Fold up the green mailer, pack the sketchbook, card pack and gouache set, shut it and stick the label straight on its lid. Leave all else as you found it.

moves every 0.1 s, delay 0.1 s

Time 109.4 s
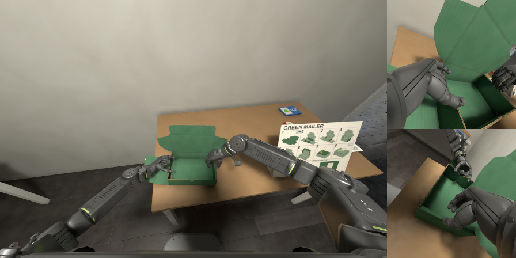C547 R526652327502599489401504516022t512522604i517556605m503556605r490557602l476558592e599593280 L472659333596529497498497400046t514499604i512419605m505463563r492466555l482467550e407615248 E500547

R459494503506517496500 L503490499507506507500
R458500502506517497500 L502484500512510511500
R465506501505515498500 L502480500514513512500i501500500
R476517500504511498500 L501479499515513513500t501502500i503502500
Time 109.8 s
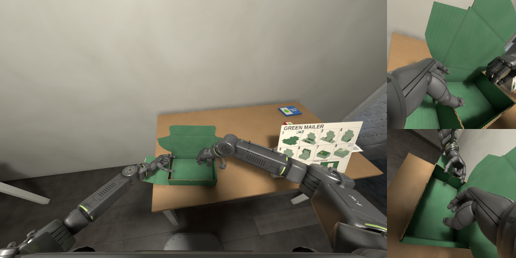C547 R514650328505600494406507535022t512522604i517556605m503556605r490557602l476558592e595594283 L473656332592538493491505401046t511499604i509417604m505463562r492466555l482467550e405613249 E500547

R485529499 L500479498515513513500t501503500i503502501
R492543499 L499480498515513514500t501503500e484483512
R496554499 L497481499515513514500e484483512
R499551499 L495483498515513514500e485483511
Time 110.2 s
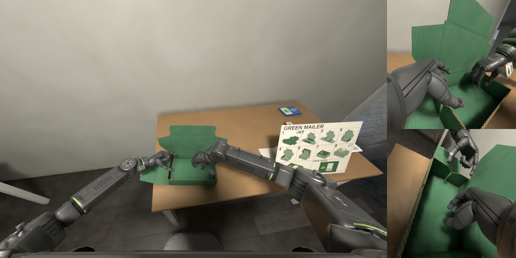C547 R508661329506600496409507542022t512522604i517556605m503556605r490557602l476558592e589600283 L473649332583554488474520406048t512501604i512419605m505463562r492466555l482467550e400608253 E500547

R501537498 L493484498515512513500e487484508
R501521498 L491484497515512513500e488484507
R501512498 L490486496515513513500e489485505
R501508499 L488487496515513513500e489485504
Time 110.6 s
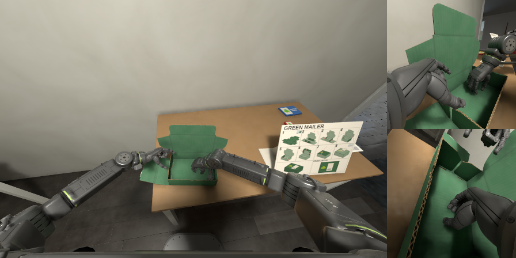C547 R508672329506600496409507542021t512522604i517556605m503556605r490557602l476558592e585604281 L470644331572569488457530415048t512502604i512419605m505463562r492466555l482467550e395602255 E500547

R502509499 L486488497515513513500
R502510499 L486489497515512513500
Ri501504501m500502501 L486489497515512514500
R504509498 L486489497515512514500
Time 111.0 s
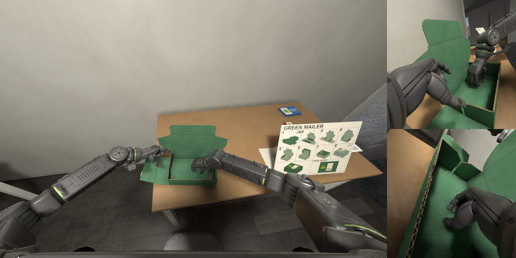C547 R507673330505600497409506542019t512522604i517553604m504554604r490557602l476558592e584605282 L465641331558581492440536429048t512502604i512419605m505463562r492466555l482467550e391597257 E500547

Ri501506502m500504502 L486489497515513514500
Ri501507502 L486489497515513514500
Ri501507503m499505502 L486489496515513513500
Ri501508503m499505503 L489491497512510511500
